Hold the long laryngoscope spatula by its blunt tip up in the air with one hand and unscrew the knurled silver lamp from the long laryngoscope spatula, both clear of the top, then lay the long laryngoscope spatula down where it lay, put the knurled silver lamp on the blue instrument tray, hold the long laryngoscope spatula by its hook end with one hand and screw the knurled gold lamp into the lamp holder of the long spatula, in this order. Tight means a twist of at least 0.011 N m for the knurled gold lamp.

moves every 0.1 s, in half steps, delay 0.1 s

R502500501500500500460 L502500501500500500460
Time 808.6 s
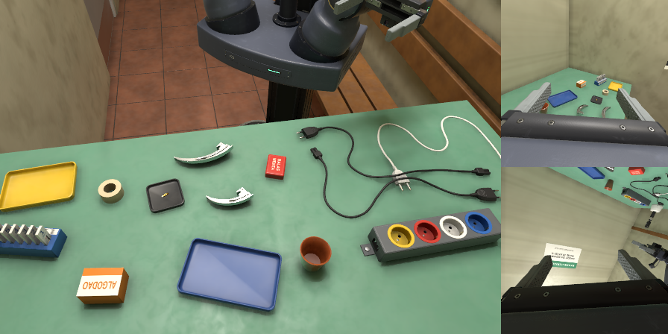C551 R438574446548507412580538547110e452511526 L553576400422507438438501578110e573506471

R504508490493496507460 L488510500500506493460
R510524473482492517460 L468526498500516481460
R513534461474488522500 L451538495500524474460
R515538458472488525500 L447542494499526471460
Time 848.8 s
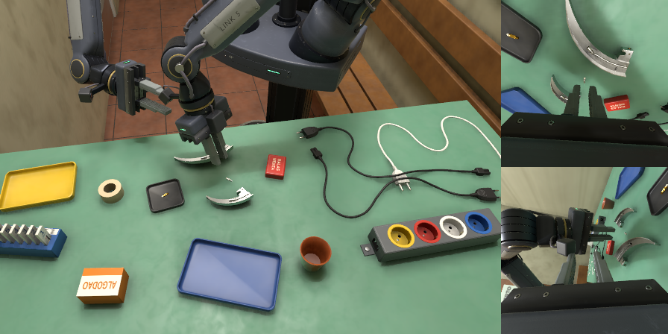C551 R460623396587502450485596478029e409560474 L488644374526594477560503580014e532540405

hold
hold
L519536493496482481500
L528554489495478482500
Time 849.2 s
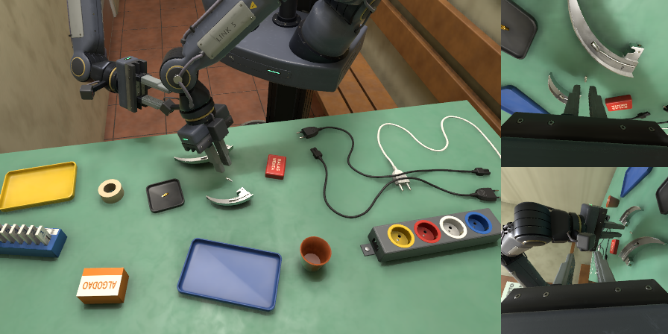C551 R461620397588499452487596475033e409559474 L491649371536591478554500584014e527545404

L528556489496484488500
L520536491
L511516498e499516490
L508512498501500498486
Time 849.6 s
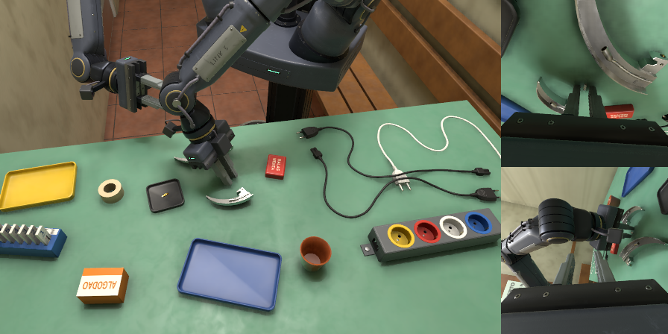C551 R461620398588499452488596474033e409559474 L494656370542588478548499588014e524551402

hold
hold
hold
hold
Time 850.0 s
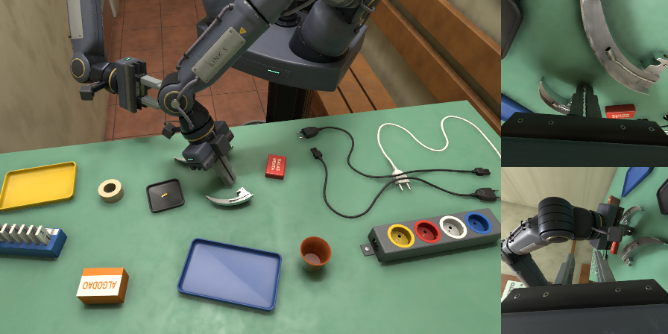C551 R461620397588499452488596475033e409559474 L493656369542588478548499588004e524551402

hold
hold
L512512503
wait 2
L518486497
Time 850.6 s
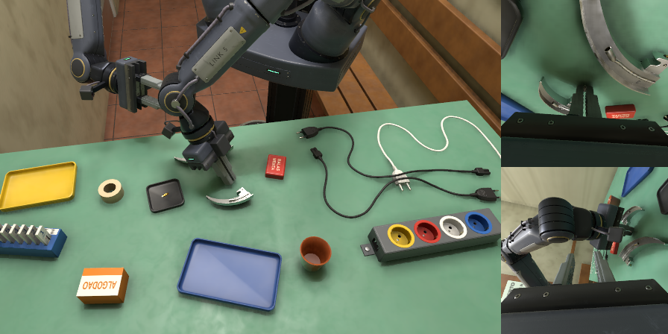C551 R461620397588499452488596475033e409559474 L493656369542588478548499588004e524551402

L524458489
L523428472
R502498501499498502482 L524420463
R503502495492490509500 L521436452500512500500
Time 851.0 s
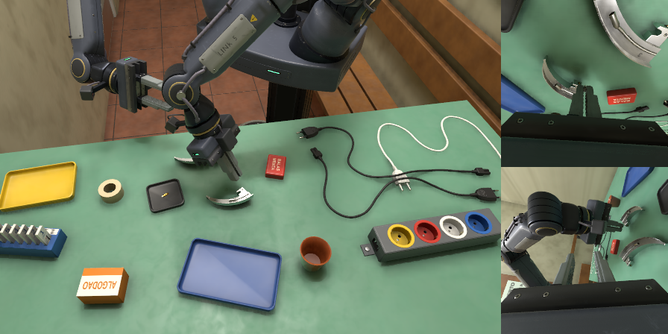C551 R461620397588499453487596474033e409559474 L498644364543588479548498588004e530545403

R505506489485480516500 L516460446500524500500
R507508485480474520500 L507478440500532500500e525500487
R507510485482472521500 L505488437499536502500e524504485
R505510484480472523500 L503494436499538502500e521508482
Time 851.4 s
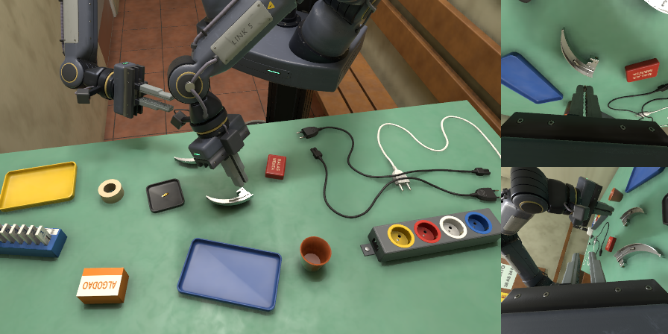C551 R462622394594506468481590460015e412562468 L500638352537588471565497576004e536543401

R504510486480474523500 L503496433497538501500e520510484
R504510486480474520500 L501498435498538499500
R504512486480472520500 L501498435500538500500
R502510485482472521500 L501496435500538500500
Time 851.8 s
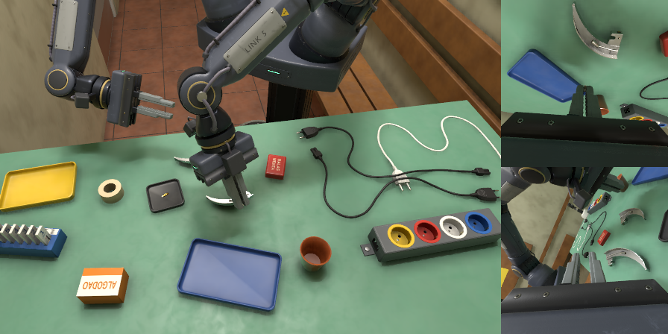C551 R462624391597517485477579443015e416565460 L500638338528588462583497555004e540545398

R502510485482474521500 L501496435499538502500
R504510486479474522500 L500496436499538502500
R502512485479474522500 L500498436499538502500
R501510484482472521500 L501504443500538500500
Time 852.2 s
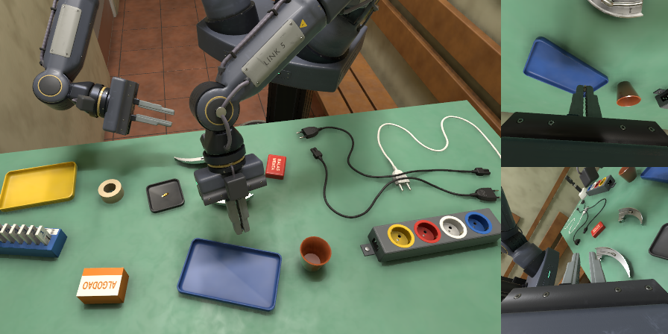C551 R462627388595531500478567429015e422567453 L500638324516588456595498531004e545548394

R500510486482472521500 L501510451500536500500
R501512487480474523500 L500524460499526502500
R500512486479474522500 L501538469499514502500
R499510483480472520500 L501558484
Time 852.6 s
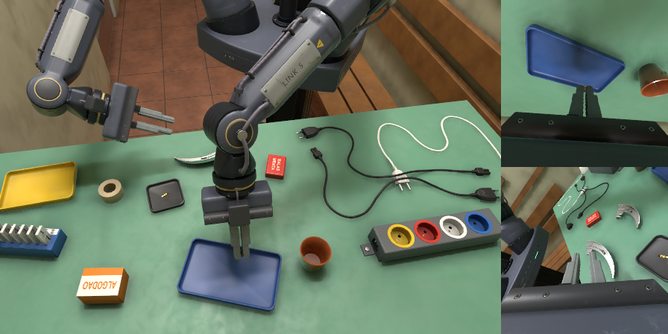C551 R462629384588547513484553416015e429570446 L500643315507588454599498513004e547554390

R499510483482472521500 L500566496e487546482
R498512485482474521500 L502554501e490538486
R498510485479474522500 L502536504e492528490
R498510485480474520500 L501516503e496516495
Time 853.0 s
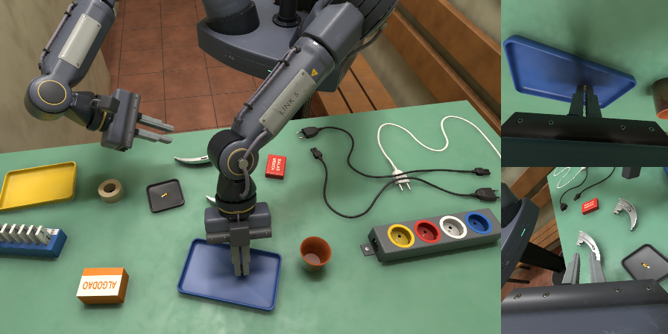C551 R461632380576561521495539408015e436573441 L501654314507588453599498512004e546561387

R499510483482472521500
R497512482480474523500
R497512482479474522500
R495510482480474520500
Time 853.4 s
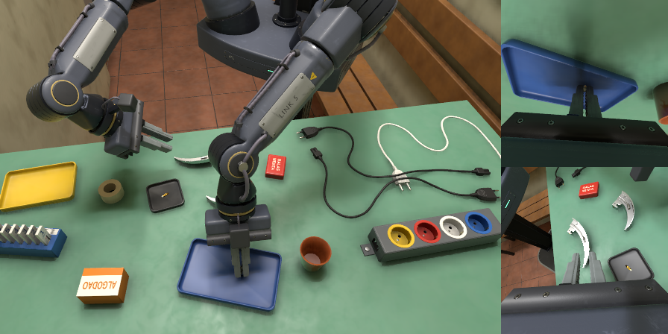C551 R461634376561576525508525403015e444575436 L500655314507588453599498512004e546562387

R496510481482472521500
R496508481482474521500
R496510481479472522500
R496508481479474522500
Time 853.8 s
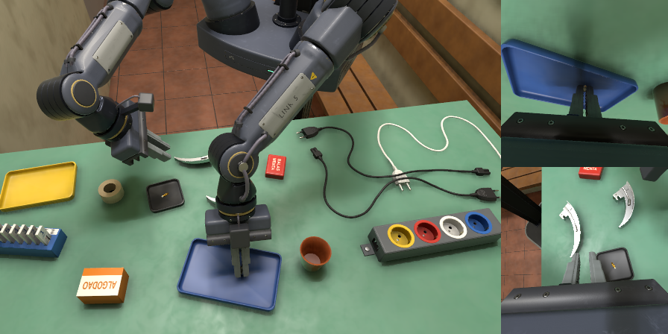C551 R460636371544587524524514404015e451576433 L500655314507588453599498512004e546562387

R497508479479474522500
R495508478480474523500
R495510478480472523500
R497508479480472520500
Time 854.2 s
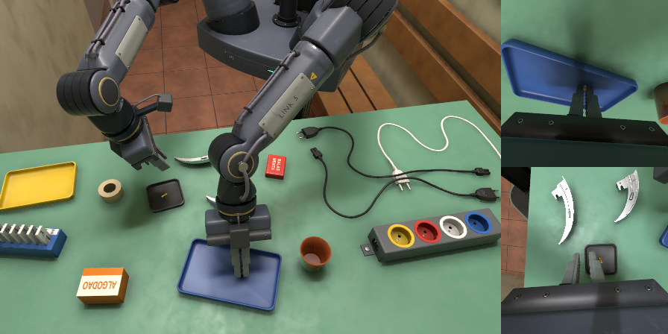C551 R459638366525595518541506409015e456572433 L500655314507588453599498512004e546562387

R494506480480472520500
R494506480480474520500
R496510481480474520500
R497526482483478520500
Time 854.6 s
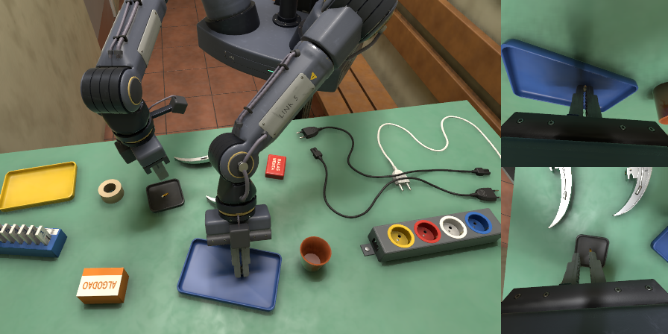C551 R458640361509599507558501418015e460565434 L500655314507588453599498512004e546562387

R498540485488484516500
R501532491493492507500
hold
R499498502
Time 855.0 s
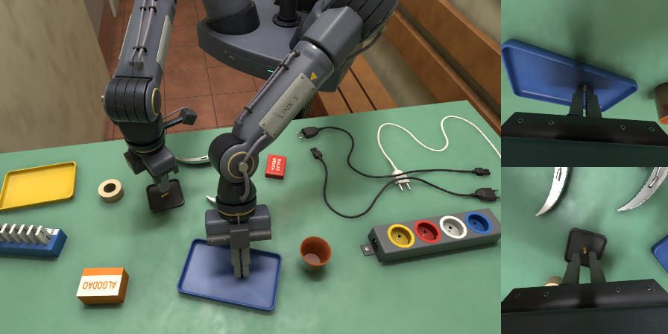C551 R458646358501600502564500423015e462565433 L500655314507588453599498512004e546562387

hold
R501504503
R502526504500496500500
R502548504500494500500 L501498503500500500510
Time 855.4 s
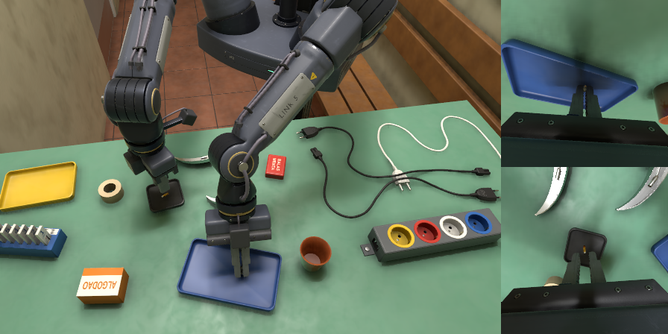C551 R458648358501600501564500424015e461566433 L500655314507588453599499512004e546562387

R501548506
R501530503
R501514503
hold
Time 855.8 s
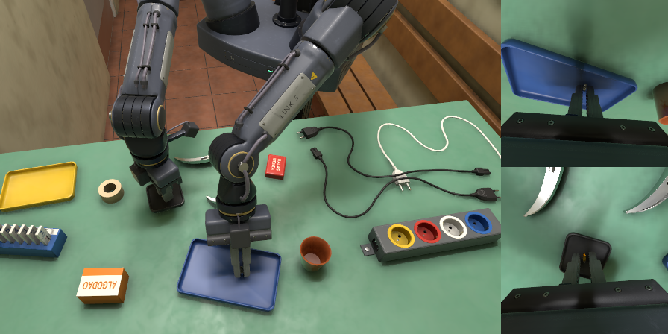C551 R458656359501600502566500425014e461570432 L501655314507588453599499512014e546561387

hold
R498500503500500500485
hold
hold
hold
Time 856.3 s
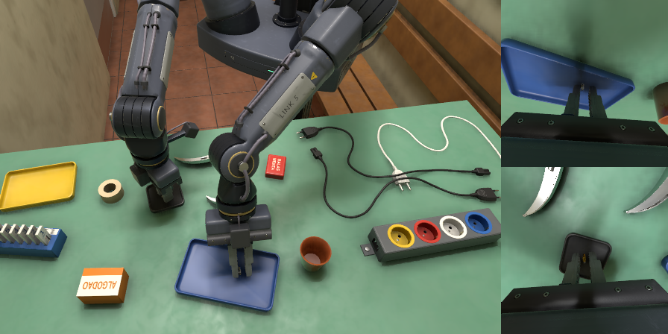C551 R458656359502600501566500425014e461570432 L501655314507588453599499512014e546562387

hold
hold
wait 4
L498498503
hold
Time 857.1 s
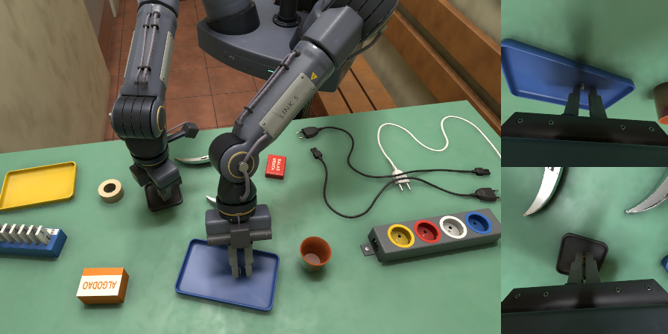C551 R458656359501600501566500425004e461570432 L501655314507588453599499512014e546561387

hold
hold
R501496503500514500500 L501462503
R501494503500530500500 L500428504500500500517
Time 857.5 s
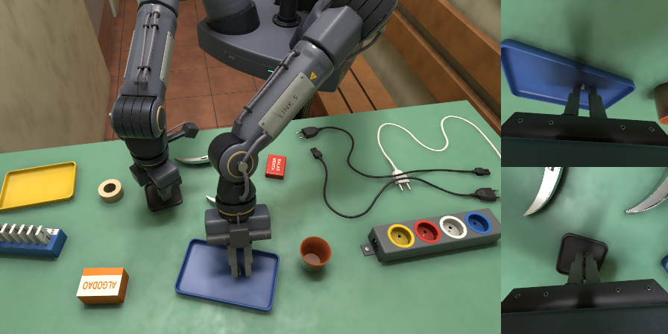C551 R458656359502600501563500423004e461570432 L500653314507588454599498512014e546560388

R500492504500538500500 L498414515
R501494503499538502500 L498434529504496500500
R501496503499538502500 L494456551512488503500
R501498503500538500500 L490472572519480507500
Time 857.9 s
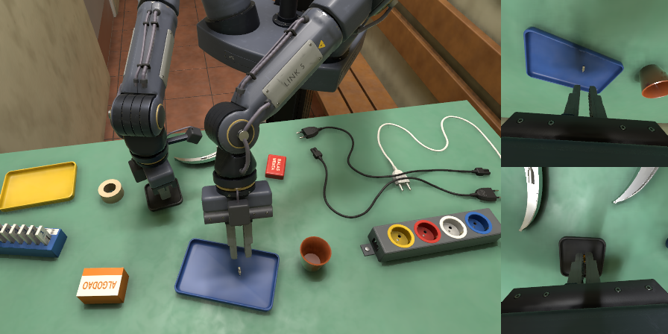C551 R458655359501600501540500408004e462569432 L500639320508590457599499516028e549551392

R499498502498538499500 L487488591524476511500
R501498503498538499500 L487496598527476510500e515482507
R501498503500538500500 L486500603527476510500e514486504
R501498503500536500500 L488500601527474510500
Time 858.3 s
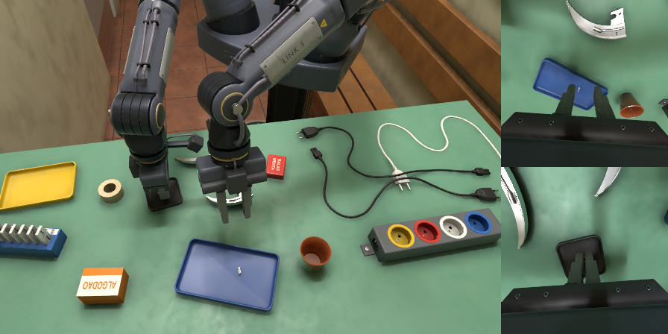C551 R458655359502600500513500401004e463568432 L497637339506596474595502532031e551545394

R501500503500536500500 L486500603527474510500
R501498503500538500500e511504498 L485498605526474512500
R501500503500538500500 L484498604526476512500
R501500503500538500500 L484498604527476510500
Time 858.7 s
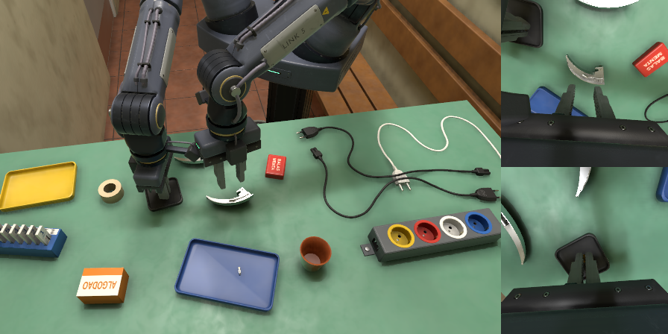C551 R458655359502600500486500401004e464568432 L494637360501600493587502549031e554541396

R501502503500536500500 L483496601527476510500
R501502503500536500510 L484496604526474512500
R500502504500522500506 L486498600526474512500e519494500
L485502595525478509500e517500496
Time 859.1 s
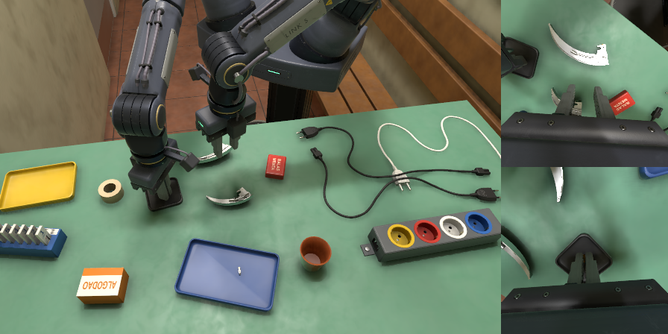C551 R458655359502600499464500407004e465568432 L490637381493599511577498564031e557538398

R499498502 L484526577519484507500
R499498502500500500500 L485546557513488506500
L491538532
R501498503498500499500 L497512512
